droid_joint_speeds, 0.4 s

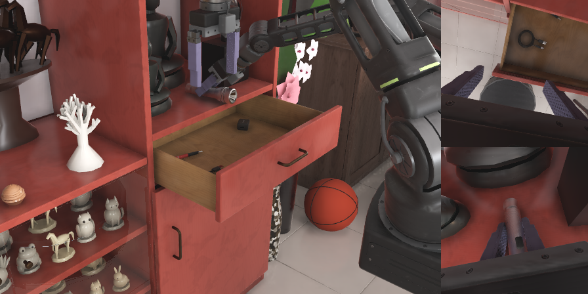R joints 20 67 39 62 -88 31 39, 834 -168 156, 70 8 -71, 12 -99 0, 29. L joints -32 44 -21 63 -5 80 17, 594 63 315, 0 0 -100, 0 -100 0, 110. Torso joints 501. Camera -125 888 681, 58 -68 -45, -76 -65 1

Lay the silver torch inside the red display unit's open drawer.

[0.32, -0.25, 0.30, 0.42, 0.21, -0.01, -0.47, 1.00, 0.00, 0.00, 0.00, 0.00, 0.00, 0.00, 0.00, 0.00, 0.000]
